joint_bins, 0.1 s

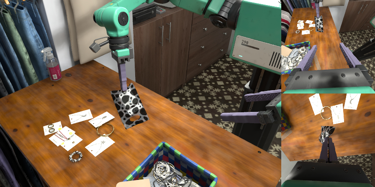R joints -44 117 32 79 -58 72 25, 487 -320 135, 12 18 -98, -38 -90 -21, 2. L joints 74 47 -49 95 124 -88 138, 468 62 248, -16 -78 -60, -99 13 10, 80. Torso joints 812. Camera 916 193 602, -56 -57 -60, -70 72 -2

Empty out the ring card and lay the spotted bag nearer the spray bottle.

129 128 128 131 129 124 131 0 128 128 128 128 128 128 128 255 128
